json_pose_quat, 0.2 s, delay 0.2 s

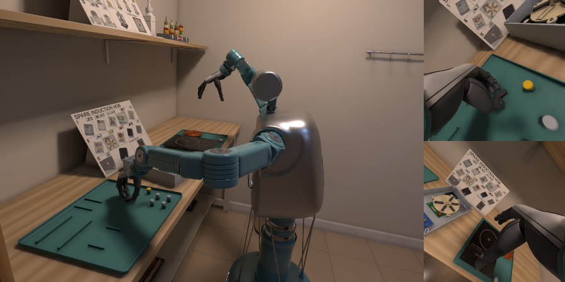R 425 -121 330, 0 0 -100, 100 0 0, 96, tips 15 -12 123, 21 106 124, 4 106 125. L 570 391 21, 3 -1 -100, -98 21 -3, 24, tips 15 -28 124, 24 -66 125, 6 -66 125. Base. Camera 82 1102 529, 24 -92 -32, -96 -27 6
{"right": {"position": [0.425, -0.121, 0.330], "rotation": [0.000, -0.707, -0.707, 0.000], "gripper": 0.096, "thumb": [0.015, -0.012, 0.123], "index": [0.021, 0.106, 0.124], "middle": [0.004, 0.106, 0.125]}, "left": {"position": [0.570, 0.391, 0.021], "rotation": [0.007, -0.630, 0.777, -0.012], "gripper": 0.024, "thumb": [0.015, -0.028, 0.124], "index": [0.024, -0.066, 0.125], "middle": [0.006, -0.066, 0.125]}, "base": [0.000, 0.000, 0.000]}

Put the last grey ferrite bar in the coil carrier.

{"left": {"position": [0.570, 0.391, 0.018], "gripper": 0.017, "thumb": [0.015, -0.032, 0.124], "index": [0.024, -0.062, 0.125], "middle": [0.006, -0.063, 0.125]}}
